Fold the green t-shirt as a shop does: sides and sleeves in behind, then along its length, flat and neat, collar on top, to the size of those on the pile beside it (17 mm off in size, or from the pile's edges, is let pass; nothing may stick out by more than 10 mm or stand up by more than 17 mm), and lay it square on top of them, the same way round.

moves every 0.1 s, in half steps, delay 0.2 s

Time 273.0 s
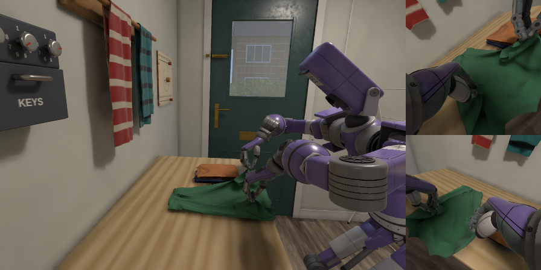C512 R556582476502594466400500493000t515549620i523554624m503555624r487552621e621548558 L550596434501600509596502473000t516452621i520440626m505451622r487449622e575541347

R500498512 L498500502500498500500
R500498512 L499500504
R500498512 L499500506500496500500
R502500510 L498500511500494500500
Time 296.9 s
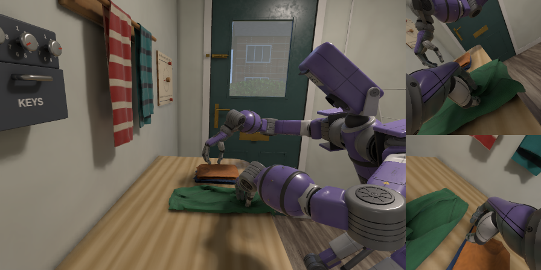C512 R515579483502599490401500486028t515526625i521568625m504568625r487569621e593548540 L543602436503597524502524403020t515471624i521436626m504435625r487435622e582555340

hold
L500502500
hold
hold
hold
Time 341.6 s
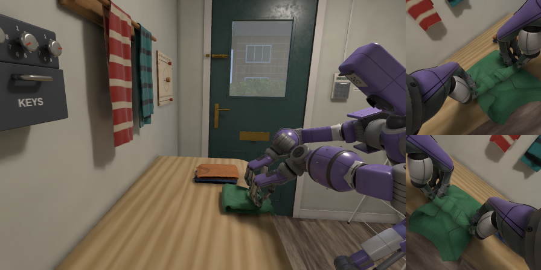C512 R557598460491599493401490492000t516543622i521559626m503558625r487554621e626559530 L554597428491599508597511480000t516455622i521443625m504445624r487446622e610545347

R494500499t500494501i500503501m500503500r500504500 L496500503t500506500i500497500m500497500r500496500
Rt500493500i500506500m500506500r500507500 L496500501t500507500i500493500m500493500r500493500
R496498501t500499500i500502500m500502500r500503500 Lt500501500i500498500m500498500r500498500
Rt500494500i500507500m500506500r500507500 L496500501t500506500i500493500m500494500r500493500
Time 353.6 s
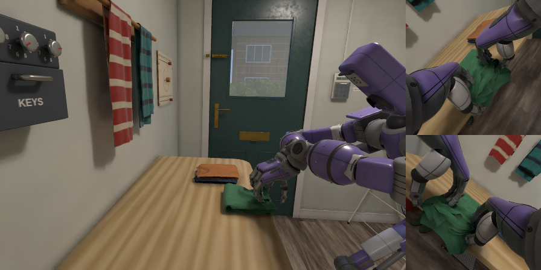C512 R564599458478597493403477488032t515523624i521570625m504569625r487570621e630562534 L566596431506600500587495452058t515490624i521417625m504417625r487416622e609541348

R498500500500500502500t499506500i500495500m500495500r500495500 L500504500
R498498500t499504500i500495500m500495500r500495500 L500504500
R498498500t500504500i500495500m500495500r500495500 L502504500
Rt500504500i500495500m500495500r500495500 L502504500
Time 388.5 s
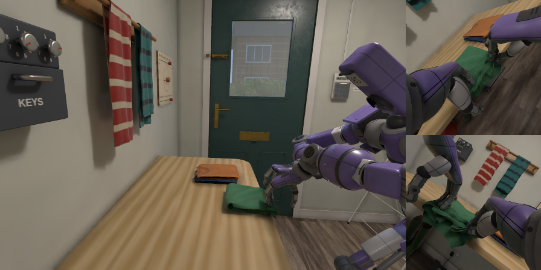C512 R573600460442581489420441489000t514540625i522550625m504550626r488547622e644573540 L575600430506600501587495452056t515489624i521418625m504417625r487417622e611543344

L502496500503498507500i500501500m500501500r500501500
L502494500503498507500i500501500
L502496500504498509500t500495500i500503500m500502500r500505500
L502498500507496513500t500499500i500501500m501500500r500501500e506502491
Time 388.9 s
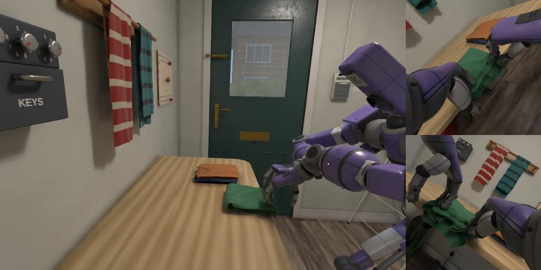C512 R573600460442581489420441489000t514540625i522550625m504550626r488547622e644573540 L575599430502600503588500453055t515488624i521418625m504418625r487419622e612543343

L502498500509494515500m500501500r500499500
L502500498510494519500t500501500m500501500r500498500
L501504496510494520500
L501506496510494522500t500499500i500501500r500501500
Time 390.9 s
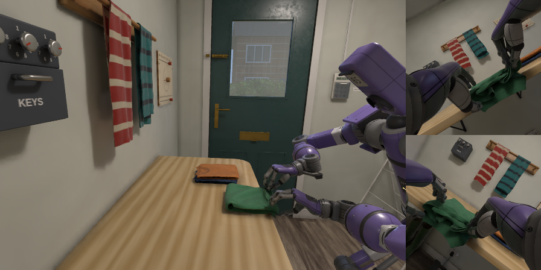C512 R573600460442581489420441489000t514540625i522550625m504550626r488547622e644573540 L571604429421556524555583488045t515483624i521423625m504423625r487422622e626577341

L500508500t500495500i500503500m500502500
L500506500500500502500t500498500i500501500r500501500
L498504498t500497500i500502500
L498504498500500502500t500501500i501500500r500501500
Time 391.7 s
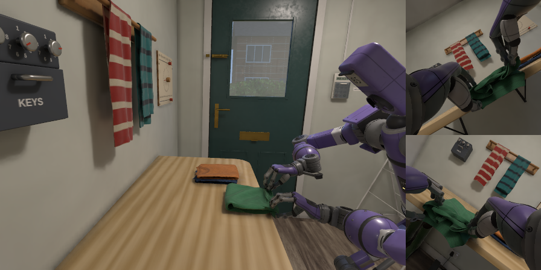C512 R573600460442581489420441489000t514540625i522550625m504550626r488547622e644573540 L571606429417551524550586489041t515481624i521426625m504425625r487424622e626580343

Lt500499500i500501500r500501500
hold
L502502500
L506504501
L510506500500500502500
L512506500
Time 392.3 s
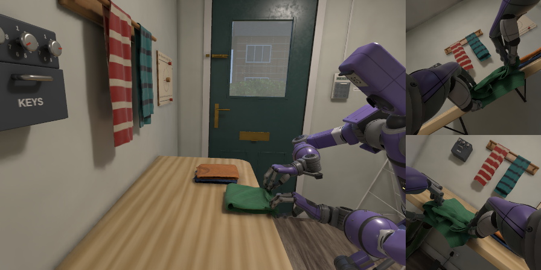C512 R573600460442581489420441489000t514540625i522550625m504550626r488547622e644573540 L571606429418551524550586489040t515481624i521426625m504425625r487425622e627580343

L510504498500500502500
L508502498
L504502499
hold
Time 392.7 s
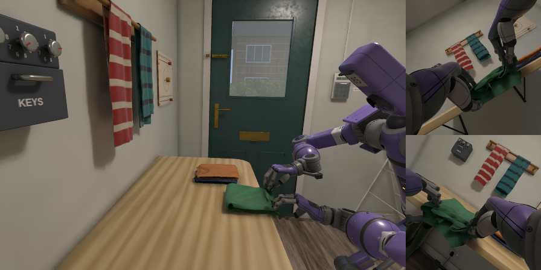C512 R573600460442581489420441489000t514540625i522550625m504550626r488547622e644573540 L573607429417550524549586489040t515481624i521426625m504425625r487425622e628581343

hold
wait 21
L498500502502500508500r500503500e495500507
L496500503503500514500t500494499i500504499m500502499r500506500
L495500505505500517500t500498500i500502500m500502500r500502500
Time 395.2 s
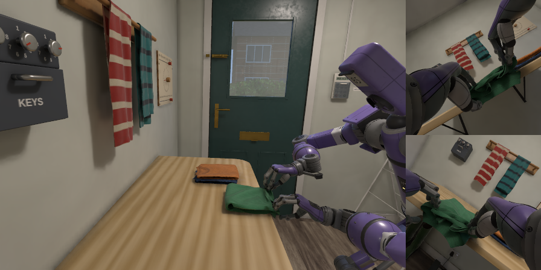C512 R573600460442581489420441489000t514540625i522550625m504550626r488547622e644573540 L573608429417550524549587489040t515481624i521426625m504425625r487425622e628581343

L494500503505500517500t500496500i500504500m500505500r500506500
L496498503503500518500t500497501i500503501
L496498503503500516500t500494500i500504500m500506500r500506500
L496496503502500510500t500496500i500505500m500505500r500504500
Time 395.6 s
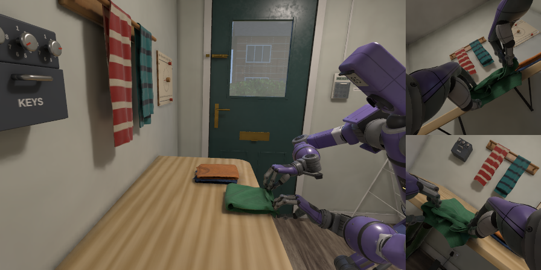C512 R573600460442581489420441489000t514540625i522550625m504550626r488547622e644572540 L572607430412540525539592492034t515477624i521429625m504428625r487430622e627583345

L498494502t500495500i500506500m500505500r500506500
L498494500i500505500m500505500
L498494500t500496500i500506500m500505500r500505500
L496494501t499496500i500506500m500505500
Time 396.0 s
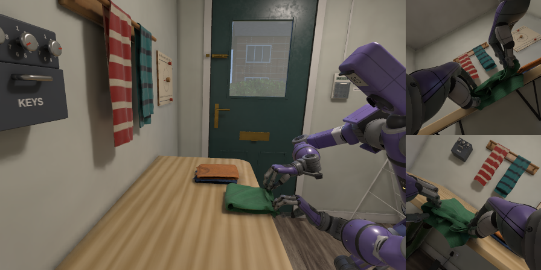C512 R573600460442581489420441489000t514540625i522550625m504550626r488547622e644572540 L572606430409532526532595493022t515472624i521435626m504434625r487437622e627584347

L498494500t499495500i500506500m500505500r500505500
L498496500t500495500i500506500m500505500r500506500
L498496500t500495500i500506500m500505500r500506500
Lt500495500i500507500m500505500r500506499
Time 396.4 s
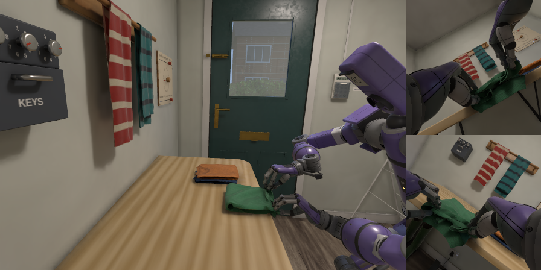C512 R573600460442581489420441489000t514540625i522550625m504550626r488547622e644572540 L571605430409532526532595493010t515467625i521442626m504441625r487443622e627584346

Lt500495500i500507499m500505500r500506499
Lt500493500i500507498m500506500
Lt500492499m500506499
Lt500494498i499504499
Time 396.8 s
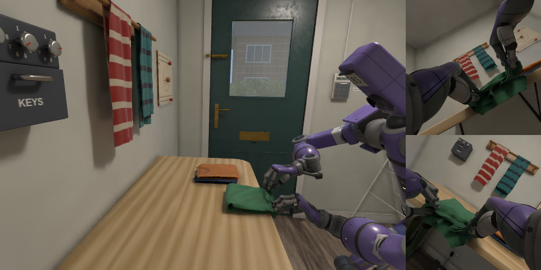C512 R573600460442581489420441489000t514540625i522550625m504550626r488547622e644572540 L571604430409532526532595493002t515464625i521448626m504446626r487451621e627584346

Lt502481494i498511496m500505497
Lt503470488i498517493m501508496
Lt504464483i498521490m501509494
Lm501507496
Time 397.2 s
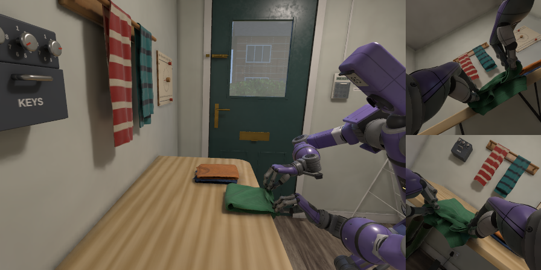C512 R573600460442581489420441489000t514540625i522550625m504550626r488547622e644572540 L571604430409532526532595493000t515463626i521449626m504450626r487453621e627584346

hold
hold
hold
hold
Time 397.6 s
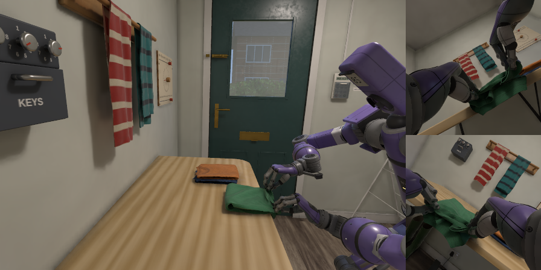C512 R573600460442581489420441489000t514540625i522550625m504551626r488547622e644572540 L571604430409532526532595493000t513460625i521448626m504451625r487453621e627584346

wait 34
L500498500
R498498500 L500496500500500498500
R498496500 L500494498499500494500
R498496500 L500490498498500492500
R498494500500502498500 L498486498498500490500
R498492500 L496482501498500488500
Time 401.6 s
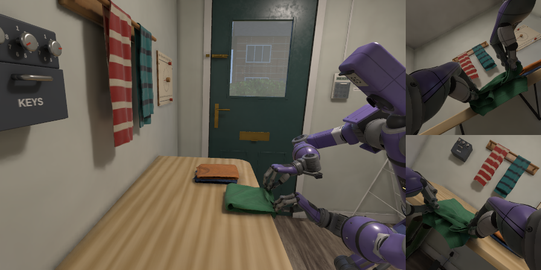C512 R572599460442581489420441489000t514540625i522550625m504551626r488547622e644572540 L571603430410535526534594492000t513460625i521448626m504451625r487453621e627583346

R496488499500500498500 L494480499495500487500e490478490
R494486499500500498500 L491476498495500485500e488472488
R492484500 L489474498496500480500
R490482502499502496500 L488470500496500480500
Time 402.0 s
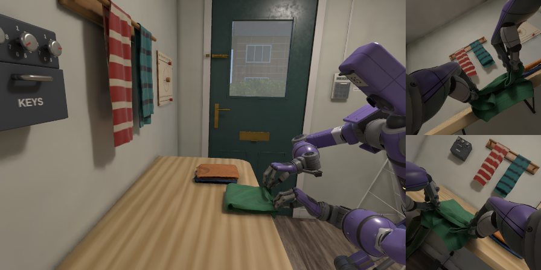C512 R572597460443582489419442490000t514540625i522550625m504551626r488547622e643572540 L570600430413543525542590490000t513460625i521448626m504451625r487453621e626580344

R486480503e485480499 L487468498496500478500
R484478501501500496500 L485468499494500479500
R484476501501500494500 L482464499494500477500
R480474502500500492500 L478464500495500476500
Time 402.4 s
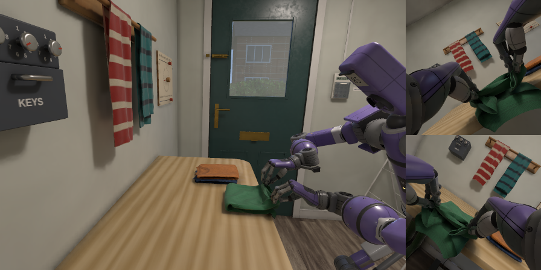C512 R569593460445583490418444491000t514540625i522550625m504551626r488547622e640569540 L568594430421557523556582488000t513460625i521448626m504451625r487453621e624574341

R472468501500500492500 L471460499495500476500e477450498
R468464502500500492500 L465460501493500475500
R464462503500500492500 L462458501493500475500
R458458502502500489500 L458458502495500474500
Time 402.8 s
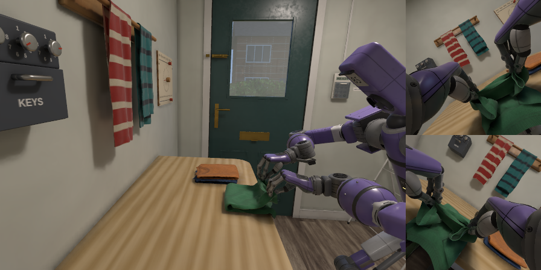C512 R565587460450586490415449491000t514540625i522550625m504551626r488547622e637564539 L563587430432570521568571485000t513460625i521448626m504451625r487453621e620565340

R454458503502500489500 L453460501495500476500
R454456503502500489500 L453460499495500476500
R454458505500500490500e473462485 L453458501496500478500e480446514
R458460502500500490500 L456460502497500482500
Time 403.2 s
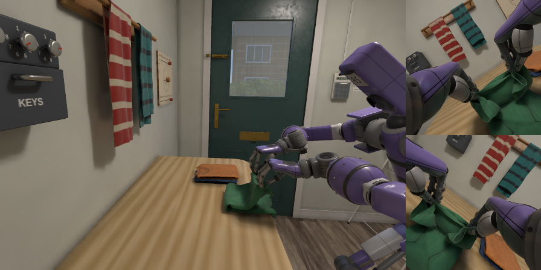C512 R556579461456590491411456490000t514540625i522550625m504551626r488547622e631558537 L554579430445582518580557482000t513460625i521448626m504451625r487453621e615555342

R458460504500500492500 L455460500495500483500
R458462502500500492500 L457462500495500483500
R458464504500500492500 L460462502497500484500
R460464502500500492500 L458464502497500486500
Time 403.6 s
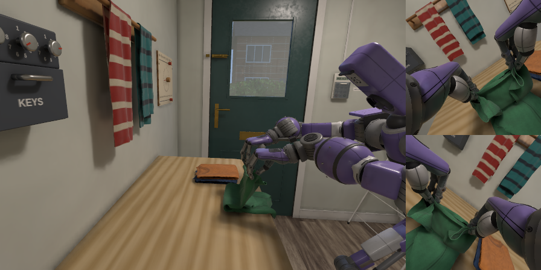C512 R547571462463592491408462490000t514540625i522550626m504551626r488547622e626551533 L545571430457589515587545480000t513460625i521448626m504451625r487453621e611545345

R462466503501500494500 L460466502498500488500
R462470503501500494500 L462468503498500488500e487466527
R464470503501500494500 L464468503498500490500
R466472502501502494500 L466470502498500492500
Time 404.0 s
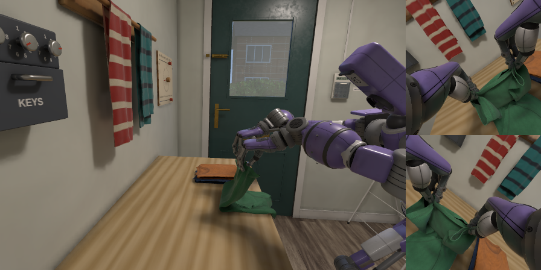C512 R539564462469595492406468489000t514540625i522550626m504551626r488547622e621546529 L537564430467593513591535479000t513460625i521448626m504451625r487453621e608539350

R468474502501500496500 L468474502498500492500
R470476502501500496500 L468476502498500492500
R472478503501500496500 L472480501497500494500
R474482503 L476482501497500496500
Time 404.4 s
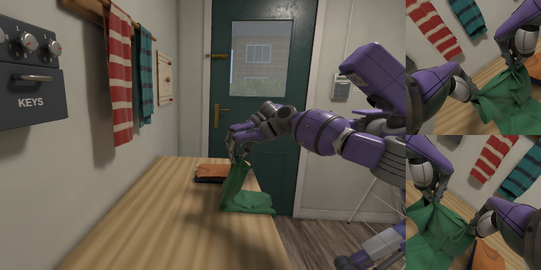C512 R532558463473596492405472489000t514540625i522550626m504551626r488547622e617541523 L530558431473596512593529479000t513460625i521448626m504451625r487453621e605533356

R478484502502500498500 L480482500500500498500
R482486501 L482486501500500498500
R486488501500500498500e496484491 L486490501500500498500
R488490500 L488492500
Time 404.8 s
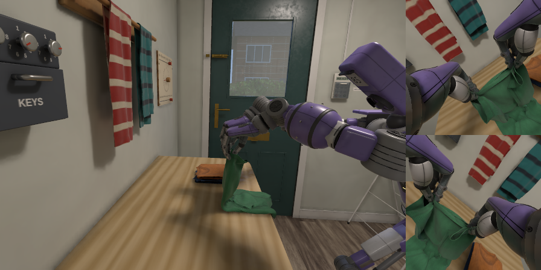C512 R527554463476597493404475489000t514540625i522550626m504551626r488547622e615538519 L525554431476597511594526478000t513460625i521448626m504451625r487453621e604531361

R492494502 L492492500
R496498501 L496494501500498500500
L498498500
hold
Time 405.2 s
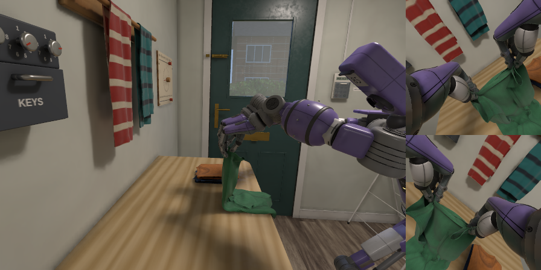C512 R525553463476597493404475489000t514540625i522550626m504551626r488547622e614536517 L523552431477597511594525478000t513460625i521449626m504451625r487453621e603530363

hold
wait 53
R502502500 L502500500
R506502501 L506502499
R508504500 L508504500500500502500
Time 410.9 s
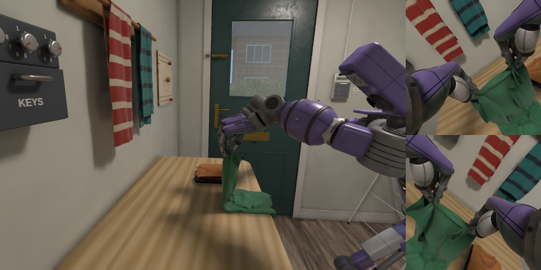C512 R524553463476597493404475489000t514540625i522550625m503551626r488547622e614536517 L522552431477597511595525479000t513460625i521449626m504451625r487453621e603530364

R512506500500500502500 L512506500
R516508501501502504500 L514508499501500504500
R519510503501500504500 L516510499501500504500
R520512500499500504500 L520512500501500506500
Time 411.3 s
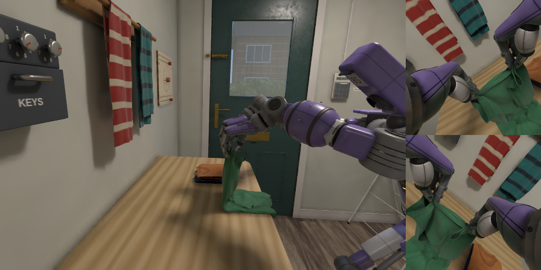C512 R527554463475597493404474489000t514540625i522550625m503551626r488547622e615537518 L524553431476596511594526479000t513460625i521449626m504451625r487453621e603530362

R523514502499500506500 L522514500501500506500
R528516499500500508500 L526516499501502506500e508506478
R531520500500500508500 L528518499502500508500e510508476
R533520500498500509500 L530522498502500510500e511516471
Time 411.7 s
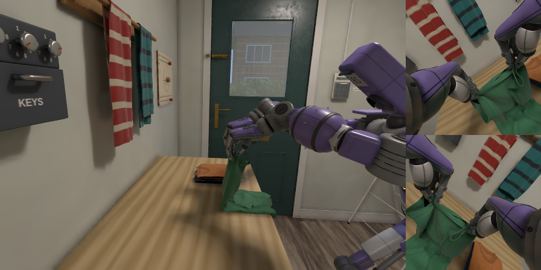C512 R531556464471595493405470490000t514540625i522550625m503551626r488547622e617539522 L529556431472595512593530479000t513460625i521448626m504451625r487453621e605532358

R535526499498500511500 L532526498502500510500e512520469
R535524499498500513500 L534522498504500509500
R538526499498500513500 L538526499502500512500
R542536498498500513500 L540538496503500514500
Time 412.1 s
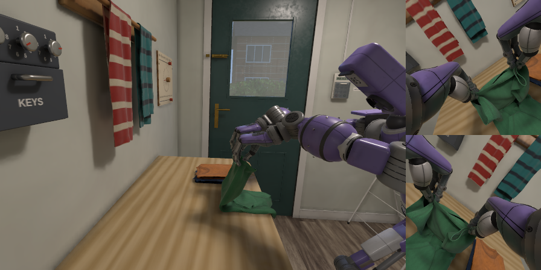C512 R538561463463593492408463490000t514540625i522550625m503551626r488547622e621544528 L535560431465593513590538480000t513460625i521448626m504451625r487453621e607535352

R544538498499500515500 L542538496503500516500
R544538496499500516500 L544540494503500516500
R546540495499500516500e529532523 L544540494503500516500
R546540495499500516500 L542540494505500517500
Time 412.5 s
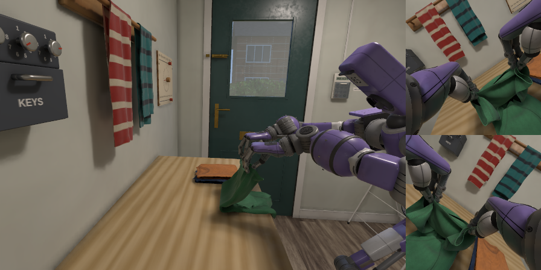C512 R546568463454588491412453491000t514540625i522550625m503551626r488547622e626551534 L543567430455588515586547481000t513460625i521448626m504451625r487453621e610542347

R544540496497500519500 L542540494505500517500e519536480
R542538496497500519500 L542538494503500518500
R540538496497498519500 L540536496503500518500
R538534497497500519500 L536534497503500518500
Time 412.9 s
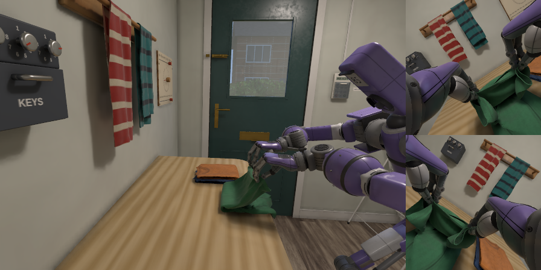C512 R555575462442581490419442491000t514540625i522550625m503551626r488547622e633558538 L552575429444581518579558482000t513460625i521448626m504451625r487453621e614550342

R536532495497500519500 L534532496503500518500
R532528496499500516500 L532530496503500518500
R530528496499500516500e523528504 L530528496503500518500t506468485
R528524497497500517500e523526502 L528526497503500518500
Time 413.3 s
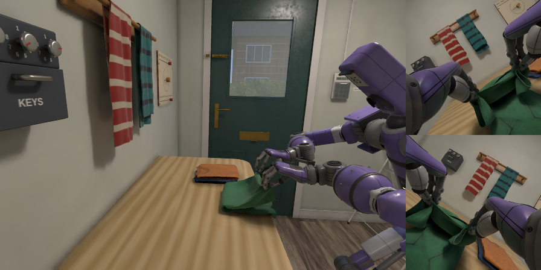C512 R563582461432572488428431492000t514540625i522550625m503551626r488547622e639567540 L559582428434573520571569484000t513460625i521448626m504451625r487453621e618558339

R524522497499500516500e521526502 L524522497505500515500
R522522498499500515500 L522520496505500513500
R518518499498500513500 L518516497503500514500e510518498
R516514499498500511500 L516514499502500512500
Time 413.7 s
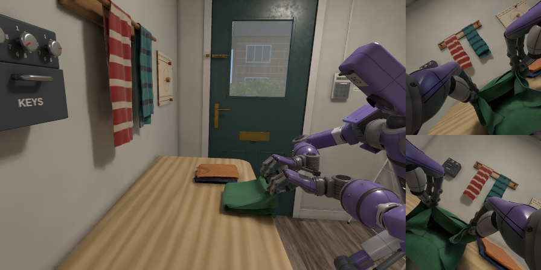C512 R568586460424564487437423493000t514540625i522550625m503551626r488547622e644573541 L565586428426564522562577486000t513459625i521448626m504451625r487453621e621566338

R512512500500500510500 L512512500502500508500
R510510498500500508500 L510510498501500506500
R506508499 L506506499501500506500
R504504499498500502500 L504506499
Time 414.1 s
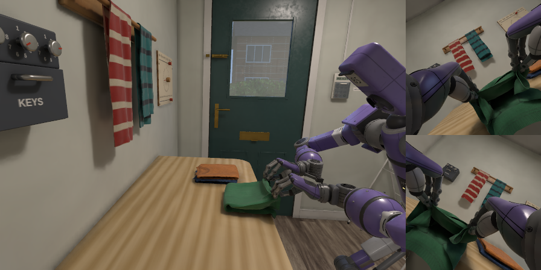C512 R571589460419557487443418493000t514540625i522550625m503551626r488547622e647577540 L567589427422558523556582487000t512459625i521448626m504450625r487453621e623569338

hold
hold
hold
hold
R500500500
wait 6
